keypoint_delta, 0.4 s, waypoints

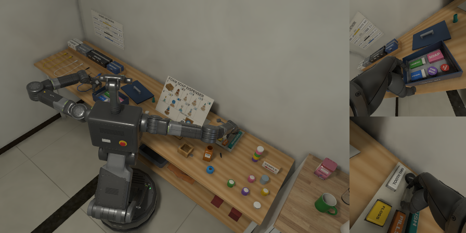R 525 1451 1215, -1 100 -1, 60 1 80, 24, tips 15 19 124, 15 73 125, 6 44 72, -9 40 64, -21 39 57. L -492 1308 1476, 0 100 0, -38 0 -92, 34, tips 15 -13 125, 15 -81 125, 6 -44 74, -10 -41 66, -21 -39 60. Base. Camera 1482, 6 72 69, 100 -8 0

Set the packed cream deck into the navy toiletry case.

R500452500510499512492499488t501517497i502483496m500500495r499500496l500501496 L500500500502500505499500496t500500500i500500500m500500499r500500500l500500500 B500500500
